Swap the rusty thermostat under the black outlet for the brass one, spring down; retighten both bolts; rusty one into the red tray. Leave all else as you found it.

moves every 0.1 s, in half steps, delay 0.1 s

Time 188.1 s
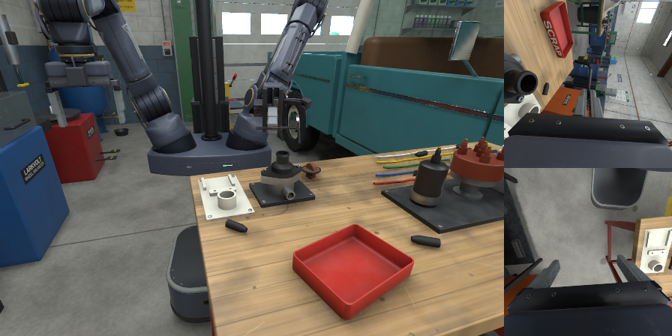C523 R413539402500600500596500528110e392467476 L514539392498522402500402478005e546470495

L484504505512444507500
L481506509513444511500
L477510517521438525500
L471516524526436542500
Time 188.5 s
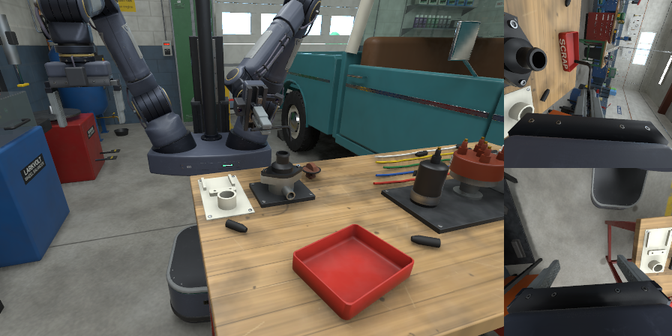C523 R413539402500600500596500528110e392467476 L511540392532530410514405473005e538471482

L464522532523440559500
L462526534516444571500
L464524534504448574500
L460522532494448576500
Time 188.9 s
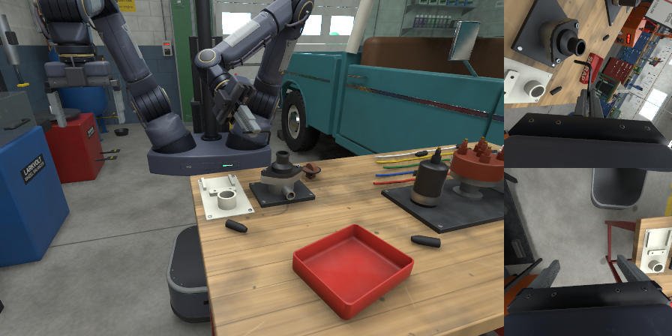C523 R413539402500600500596500528110e392467476 L504544398549558435558423474005e532472475

L460518528480450571500
L460516526472448566500
L464518528468444560500
L468522528473438554500e493502490
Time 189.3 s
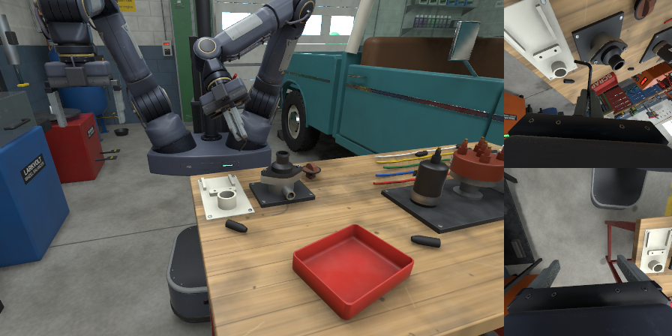C523 R413539402500600500596500528110e392467476 L496548404536574443592461508005e533471477

L474530531485430549500
L478538533497424550500
L480544535501420554500
L480546535501420556500
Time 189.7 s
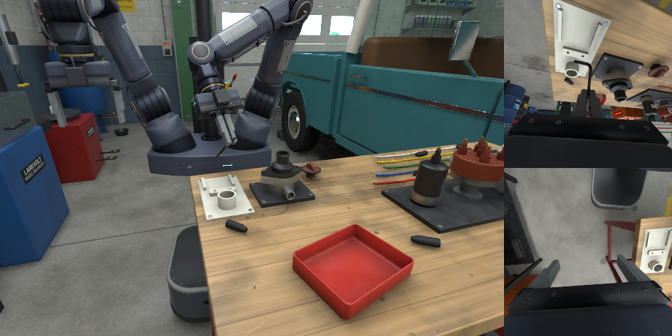C523 R413539402500600500596500528110e392467476 L490554410534580451583498556005e530472474

L480546535492418560500
L478546533484416559500
L480544529475416555500
L481542523469422546500
